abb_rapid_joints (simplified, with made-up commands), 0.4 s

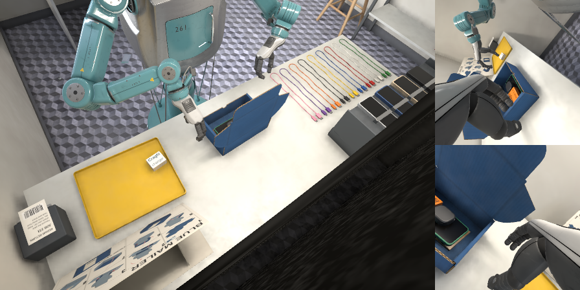R joints 49 46 -55 133 27 -92 63, 450 -175 115, 1 0 -100, 100 4 1, 66, tips 15 6 125, 21 87 125, 4 87 126. L joints 20 40 -8 137 68 -87 -42, 393 189 151, 31 1 -95, -13 99 -3, 30, tips 15 -24 124, 21 -69 125, 4 -70 125. Torso joints 265. Base. Camera 892 -429 890, -38 32 -87, 56 83 6
T_ROB_R: MoveAbsJ [49.1,46.2,-54.9,132.5,27.4,-91.7,63.1], v10, fine, tool0;
T_ROB_R: g_MoveTo 65.6;
T_ROB_R: Set_thumb [14.8,6.3,124.7];
T_ROB_R: Set_index [20.8,87.1,125.5];
T_ROB_R: Set_middle [3.5,86.8,125.6];
T_ROB_L: MoveAbsJ [20.1,40.2,-7.7,136.5,68.1,-87.1,-41.6], v10, fine, tool0;
T_ROB_L: g_MoveTo 30.2;
T_ROB_L: Set_thumb [14.8,-24.2,124.3];
T_ROB_L: Set_index [20.6,-69.2,125.0];
T_ROB_L: Set_middle [3.8,-69.6,125.3];
Set_torso [265.1];
Set_base [0.0,0.0,0.0];

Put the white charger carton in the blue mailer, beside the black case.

T_ROB_R: MoveAbsJ [38.6,69.7,-47.3,131.0,36.4,-66.1,54.8], v300, fine, tool0;
T_ROB_R: g_MoveTo 65.8;
T_ROB_R: Set_thumb [14.9,7.1,124.6];
T_ROB_R: Set_index [20.8,86.4,125.5];
T_ROB_R: Set_middle [3.6,87.0,125.7];
T_ROB_L: MoveAbsJ [20.2,40.2,-7.8,136.5,68.0,-87.1,-41.6], v10, fine, tool0;
T_ROB_L: g_MoveTo 30.5;
T_ROB_L: Set_thumb [15.0,-24.3,124.3];
T_ROB_L: Set_index [20.6,-69.3,125.0];
T_ROB_L: Set_middle [3.8,-69.5,125.2];
